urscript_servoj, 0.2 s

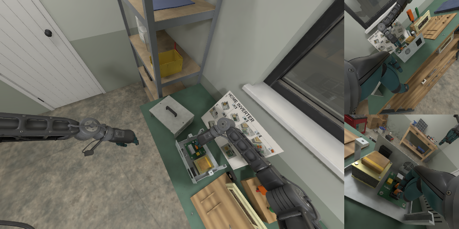R joints 41 30 -56 73 88 -83 -96, 481 -131 79, 1 3 -100, -55 84 2, 3, tips 14 38 124, 23 56 125, 6 57 125, -10 43 56. L joints -31 127 -6 130 -16 13 91, 356 259 231, 0 0 -100, -34 94 0, 26, tips 15 -18 124, 15 -76 125, 7 -43 74, -10 -40 66. Torso joints 476. Base. Head 11 59. Camera 227 13 825, 51 10 -86, 20 -98 0
servoj([0.7219, 0.5173, -0.9819, 1.2716, 1.5427, -1.4407, -1.6712]) # right
rq_move(246) # right
set_thumb([0.014, 0.038, 0.124]) # right
set_index([0.023, 0.056, 0.125]) # right
set_middle([0.006, 0.057, 0.125]) # right
set_ring([-0.010, 0.043, 0.056]) # right
servoj([-0.5420, 2.2140, -0.0991, 2.2774, -0.2791, 0.2347, 1.5808]) # left
rq_move(185) # left
set_thumb([0.015, -0.018, 0.124]) # left
set_index([0.015, -0.076, 0.125]) # left
set_middle([0.007, -0.043, 0.074]) # left
set_ring([-0.010, -0.040, 0.066]) # left
set_torso([0.476])
set_base([0.000, 0.000, 0.0000])
set_head([0.1994, 1.0277])

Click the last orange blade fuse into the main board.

servoj([0.7197, 0.5147, -0.9798, 1.2630, 1.5458, -1.4393, -1.6807]) # right
rq_move(255) # right
set_thumb([0.016, 0.058, 0.116]) # right
set_index([0.021, 0.044, 0.121]) # right
set_middle([0.006, 0.047, 0.120]) # right
set_ring([-0.010, -0.041, 0.065]) # left
set_base([0.000, 0.000, -0.0001])
set_head([0.2004, 1.0279])
